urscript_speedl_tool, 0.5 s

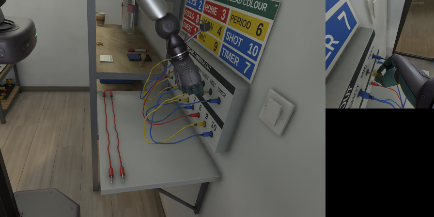R 172 330 705, 48 76 43, 23 36 -90, 2, tips 14 35 125, 16 58 126, 7 45 62, -10 43 56, -22 42 51. Base. Camera 607, 7 51 86, 99 -13 0

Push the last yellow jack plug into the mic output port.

speedl(in_tool([0.007, -0.002, 0.004, 0.00, 0.00, 0.00]), a=5)
rq_move(255)
set_thumb([-0.002, -0.001, -0.001])
set_index([0.000, 0.000, 0.000])
set_middle([0.000, 0.000, 0.000])
set_ring([0.000, 0.000, 0.000])
set_little([0.000, 0.000, 0.000])
set_base([0.000, 0.000, 0.000])
